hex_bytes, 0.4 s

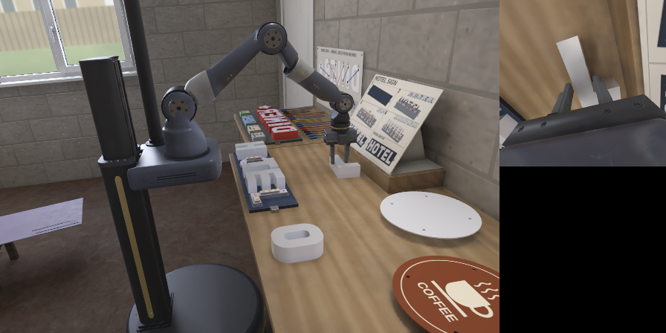R 307 490 1186, 0 100 0, 100 0 4, 40. Base. Camera 540, -3 38 92, 100 7 0

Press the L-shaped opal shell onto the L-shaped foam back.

8007FC895800800800A22800800800
